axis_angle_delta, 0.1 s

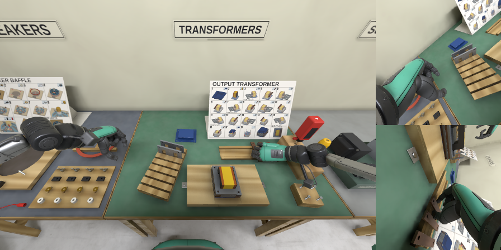R 478 -334 23, 65 1 -76, -2 100 0, 12, tips 15 27 124, 15 66 125, 6 43 74, -10 40 66, -21 39 60. L 397 244 169, -4 -17 -98, -97 26 -1, 26, tips 15 -18 125, 15 -75 126, 6 -43 74, -10 -40 66, -22 -39 60. Base. Head 0 42. Camera 100 0 584, 72 0 -70, 0 -100 0

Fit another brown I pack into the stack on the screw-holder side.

right position: 0.0 0.0 0.0; gripper: 0.7; thumb: 0.0 0.4 0.0; index: 0.0 -0.4 0.0; middle: 0.0 0.0 0.0; ring: 0.0 0.0 0.0; little: 0.0 0.0 0.0
left gripper: 2.6; thumb: 0.0 0.0 0.0; index: 0.0 0.0 0.0; middle: 0.0 0.0 0.0; ring: 0.0 0.0 0.0; little: 0.0 0.0 0.0
base: 0.0 0.0 0.0
